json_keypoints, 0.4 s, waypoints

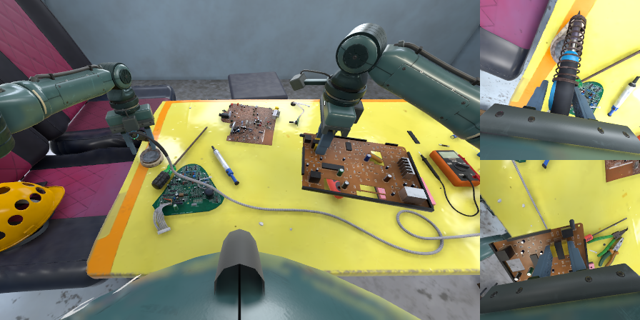R 470 -188 814, 1 2 -100, 98 -20 1, 30. L 573 291 700, -19 -7 -98, 34 -94 0, 46. Base. Head 0 48. Camera 108 0 1160, 67 0 -74, 0 -100 0
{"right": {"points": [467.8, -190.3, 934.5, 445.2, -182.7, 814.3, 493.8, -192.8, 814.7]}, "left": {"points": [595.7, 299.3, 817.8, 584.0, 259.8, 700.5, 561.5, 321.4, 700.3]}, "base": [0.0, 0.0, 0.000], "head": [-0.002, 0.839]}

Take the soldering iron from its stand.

{"right": {"points": [468.2, -189.6, 935.5, 459.3, -185.7, 815.5, 479.2, -189.8, 815.6]}, "left": {"points": [594.5, 298.7, 813.3, 582.9, 259.2, 695.9, 560.3, 320.8, 695.7]}, "base": [-0.1, 0.0, 0.000], "head": [-0.004, 0.838]}
